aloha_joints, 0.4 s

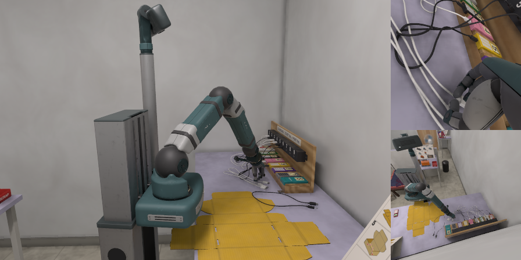R joints -56 49 94 -1 -4, 401 536 14, 4 -2 -100, 51 86 0, 0, tips 18 36 106, 18 58 108, 7 43 74. Torso joints 590. Base. Camera 264 -845 580, -14 97 -20, 99 14 -3
[-0.983, 0.860, 1.648, -0.016, -0.065, 0.00, 0.018, 0.036, 0.106, 0.018, 0.058, 0.108, 0.007, 0.043, 0.074, 0.590, 0.000, 0.000, 0.000]

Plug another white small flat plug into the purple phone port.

[-0.986, 0.895, 1.654, -0.056, -0.007, 0.01, 0.018, 0.035, 0.106, 0.018, 0.059, 0.108, 0.007, 0.043, 0.074, 0.590, 0.000, 0.000, 0.000]
